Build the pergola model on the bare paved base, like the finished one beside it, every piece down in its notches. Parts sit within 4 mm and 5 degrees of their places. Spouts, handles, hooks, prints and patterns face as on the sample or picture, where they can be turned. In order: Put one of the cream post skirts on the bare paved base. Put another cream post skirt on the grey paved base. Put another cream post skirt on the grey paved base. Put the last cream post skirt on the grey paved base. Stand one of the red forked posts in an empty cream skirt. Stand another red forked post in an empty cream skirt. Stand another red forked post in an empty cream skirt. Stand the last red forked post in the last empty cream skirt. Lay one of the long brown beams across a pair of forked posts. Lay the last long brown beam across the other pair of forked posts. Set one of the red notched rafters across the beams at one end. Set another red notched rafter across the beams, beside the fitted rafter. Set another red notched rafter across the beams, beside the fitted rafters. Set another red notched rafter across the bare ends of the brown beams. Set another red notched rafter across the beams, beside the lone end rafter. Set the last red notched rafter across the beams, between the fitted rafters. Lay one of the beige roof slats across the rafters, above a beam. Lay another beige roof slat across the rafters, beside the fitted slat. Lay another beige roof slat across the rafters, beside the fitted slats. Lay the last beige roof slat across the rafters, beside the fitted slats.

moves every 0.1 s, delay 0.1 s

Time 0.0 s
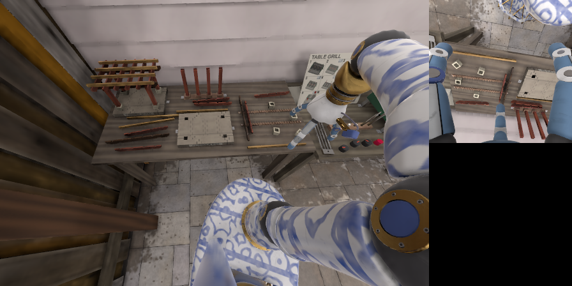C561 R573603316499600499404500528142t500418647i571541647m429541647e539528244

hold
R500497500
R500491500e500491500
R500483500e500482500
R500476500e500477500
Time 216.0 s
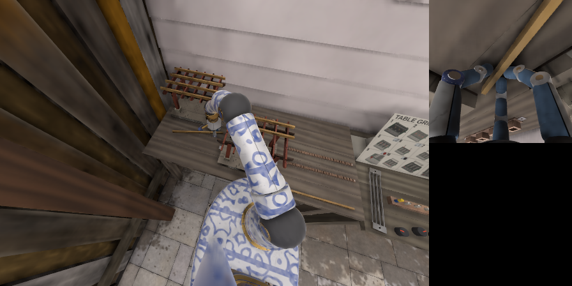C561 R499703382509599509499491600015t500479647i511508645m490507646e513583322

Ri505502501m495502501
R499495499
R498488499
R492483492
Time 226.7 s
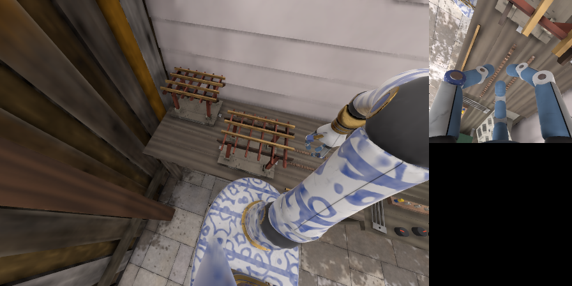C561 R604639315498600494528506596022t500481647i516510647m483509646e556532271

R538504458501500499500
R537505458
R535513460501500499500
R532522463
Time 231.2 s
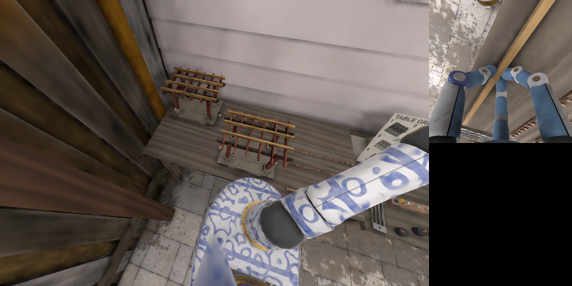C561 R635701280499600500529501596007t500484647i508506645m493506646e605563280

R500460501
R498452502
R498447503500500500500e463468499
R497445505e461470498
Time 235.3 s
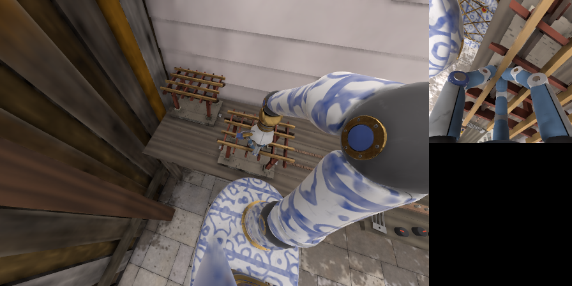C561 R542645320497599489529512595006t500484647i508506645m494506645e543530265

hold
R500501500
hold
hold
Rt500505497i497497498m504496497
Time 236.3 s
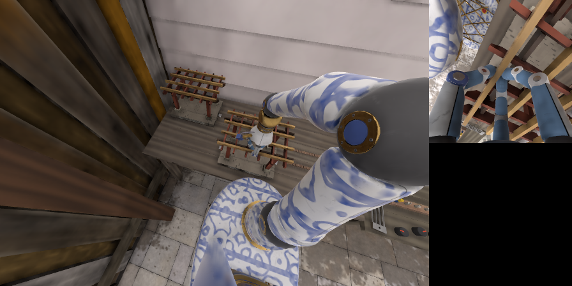C561 R542646320496599488529512595009t500483647i508507645m493507646e543530266

Rt500496500i504502500m496502500
Rt500498500m495502501
Rt500500499i504502502m494502501
Rt500502500i504501502m495501501
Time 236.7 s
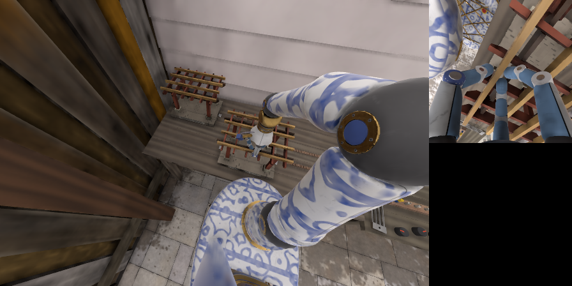C561 R542646320496599488529512595016t500479647i512508645m490508646e543530266

R500498500m496501500
R500490500
R500481500i502501500
R500479500
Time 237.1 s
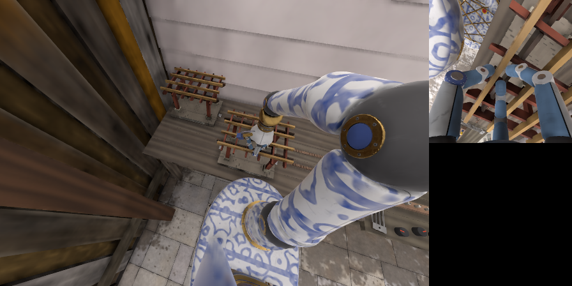C561 R542644320496599488529512595021t500481647i515509646m484510646e543530265

R500482500
R500490500
R500496500
hold
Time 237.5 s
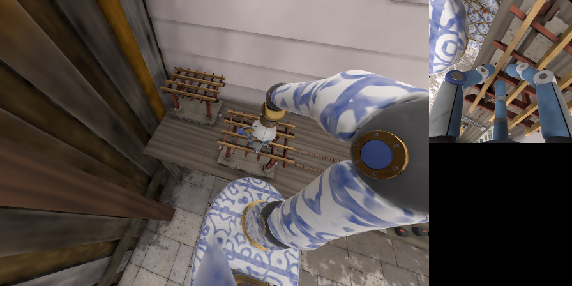C561 R542638319496599488529512595022t500481647i517510646m484510646e543529260

hold
R500492500t500497499i502501500m497501500
R500484500t500491499i507504500m492504500
R500475500t500486500i511506500m488506500
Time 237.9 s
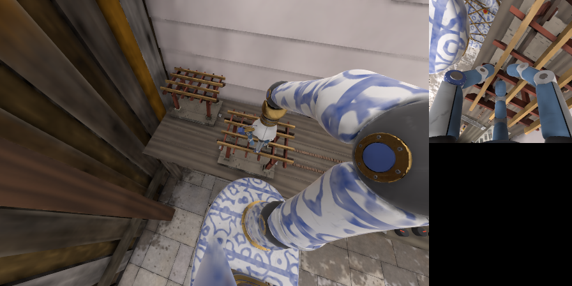C561 R542635320496599488529512595025t500480646i518510646m483510646e543529259

R501469500t500486500i512507500m488507500
R501467500
R500469500t500496500
R499476500
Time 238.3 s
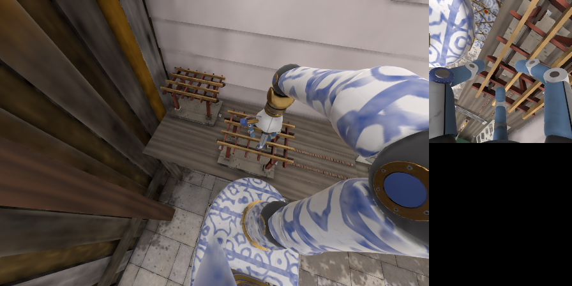C561 R542623320496599489529512595053t500465646i529517646m470517646e544528253

R500483500
R500491500
hold
hold
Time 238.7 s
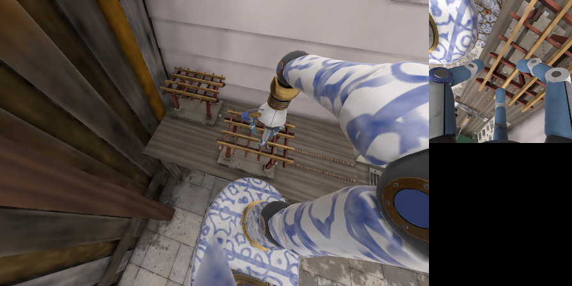C561 R542617320496599488529512595055t500464646i531518646m469518646e544528250

hold
hold
hold
R501500500
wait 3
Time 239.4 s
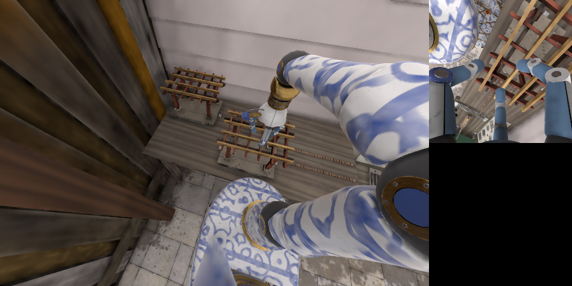C561 R542617320496599488529512595055t500464646i531518646m469518646e544528250

hold
hold
hold
hold
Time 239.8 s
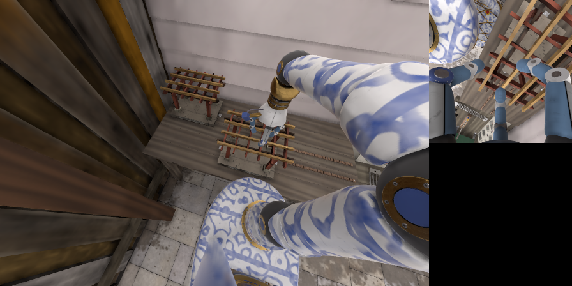C561 R542617320496599488529512595055t500464646i531518646m469518646e544528250

hold
hold
hold
hold
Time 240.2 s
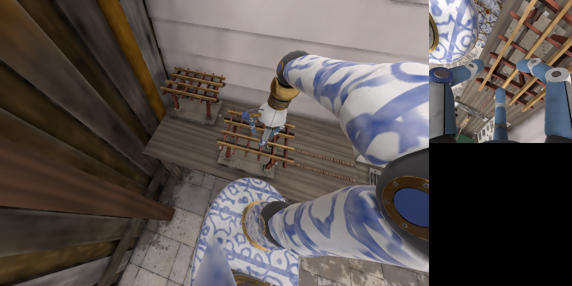C561 R542617320496599488529512595055t500464646i531518646m469518646e544528250

done
